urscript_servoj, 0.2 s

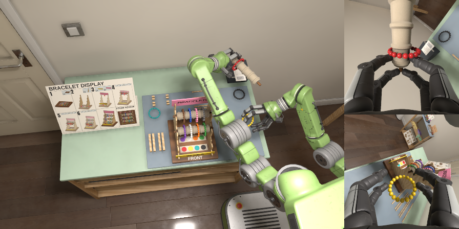R joints -26 2 61 63 101 -128 25, 426 195 251, -21 80 -56, 41 60 69, 60, tips 19 -38 147, 18 38 147, -18 41 147, -18 -40 147. L joints 25 43 57 19 104 -125 -19, 697 246 379, 43 -75 -51, -26 44 -86, 29, tips 19 21 147, 18 -24 146, -18 -10 144, -18 8 144. Torso joints 668. Base. Camera -45 622 1474, 41 -6 -91, -12 -99 1
servoj([-0.4490, 0.0378, 1.0686, 1.1005, 1.7704, -2.2275, 0.4297]) # right
rq_move(134) # right
set_thumb([0.019, -0.038, 0.147]) # right
set_index([0.018, 0.038, 0.147]) # right
set_middle([-0.018, 0.041, 0.147]) # right
set_ring([-0.018, -0.040, 0.147]) # right
servoj([0.4331, 0.7436, 1.0032, 0.3239, 1.8226, -2.1778, -0.3290]) # left
rq_move(196) # left
set_thumb([0.019, 0.021, 0.147]) # left
set_index([0.018, -0.024, 0.146]) # left
set_middle([-0.018, -0.010, 0.144]) # left
set_ring([-0.018, 0.008, 0.144]) # left
set_torso([0.668])
set_base([0.000, 0.000, 0.0000])

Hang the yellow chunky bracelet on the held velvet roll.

servoj([-0.3723, 0.0687, 1.1073, 1.1569, 1.8309, -2.2820, 0.2856]) # right
set_thumb([0.019, -0.038, 0.146]) # right
set_middle([-0.018, 0.032, 0.146]) # right
set_ring([-0.018, -0.032, 0.146]) # right
servoj([0.4333, 0.7455, 1.0020, 0.3223, 1.8230, -2.1783, -0.3274]) # left
rq_move(227) # left
set_thumb([0.019, -0.003, 0.136]) # left
set_index([0.018, 0.009, 0.131]) # left
set_middle([-0.018, 0.005, 0.137]) # left
set_ring([-0.018, -0.004, 0.138]) # left
